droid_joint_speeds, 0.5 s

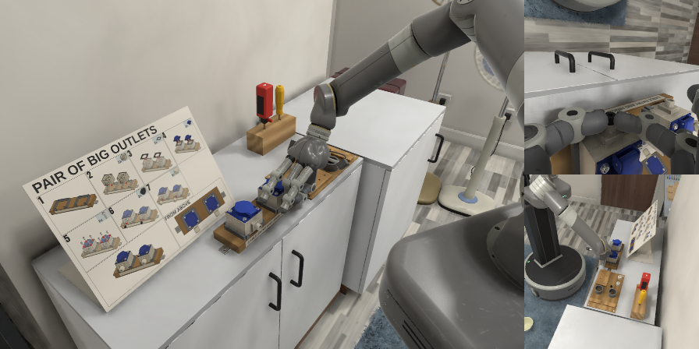R joints 32 72 39 83 -32 66 -137, 583 77 54, -30 49 -82, -41 71 57, 6, tips 0 -16 159, 30 96 176, 0 12 161, -30 95 176. Torso joints 780. Base. Camera -88 411 674, 76 -29 -58, -36 -93 -1

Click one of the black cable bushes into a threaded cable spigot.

[0.04, -0.03, 0.00, 0.07, 0.01, -0.03, 0.01, 1.00, 0.000, 0.000, 0.000, 0.000, 0.000, 0.000, 0.000, 0.000, 0.000, 0.000, 0.000, 0.000, 0.000, 0.001, 0.000, 0.002]
